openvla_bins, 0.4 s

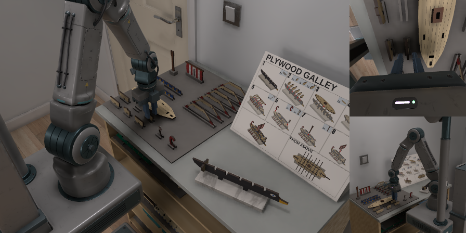R -88 -13 1245, 5 76 65, 76 -45 47, 22. Base. Camera 840, -5 -76 -65

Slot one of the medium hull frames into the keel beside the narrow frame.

129 135 134 128 128 128 51 128 128 128
